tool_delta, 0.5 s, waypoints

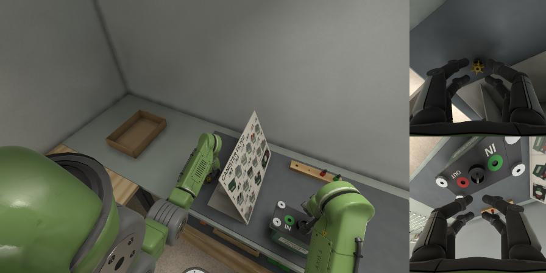R 364 593 201, 34 91 23, -53 -2 85, 16, tips 19 -16 146, 18 16 146, -18 15 146, -18 -15 147. L 20 781 442, 1 100 -1, 84 0 54, 30, tips 19 23 147, 18 -23 147, -18 -23 147, -18 23 147. Base. Camera 1635, 0 74 67, 100 0 0

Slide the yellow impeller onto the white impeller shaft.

R500500500500500500501t500500501i500500500m500499500r500500500 L500500512500500500496t500497500i500503500m500503500r500497500 B500500500
